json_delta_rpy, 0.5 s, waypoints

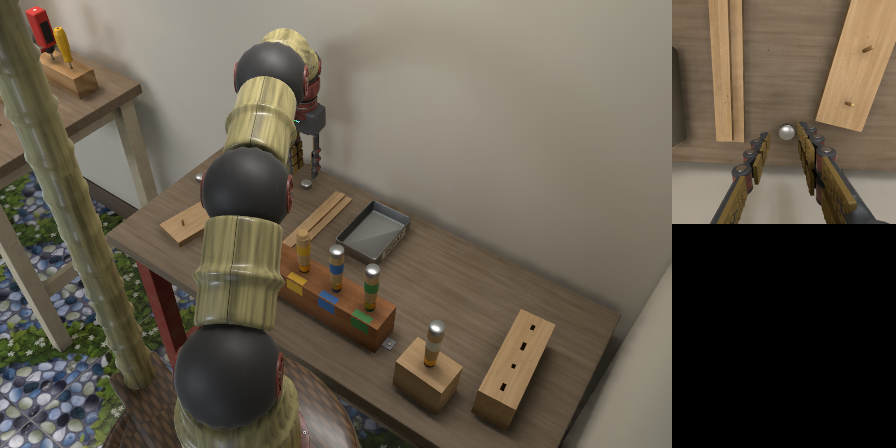R 581 562 873, -1 -2 -100, -33 95 -1, 38. Camera -124 -368 1871, 46 53 -72, 76 -65 1

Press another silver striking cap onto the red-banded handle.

{"arm": {"position": {"x": 4.7, "y": 5.0, "z": -9.7}, "rotation": {"roll": 0.9, "pitch": -0.6, "yaw": 0.3}}}
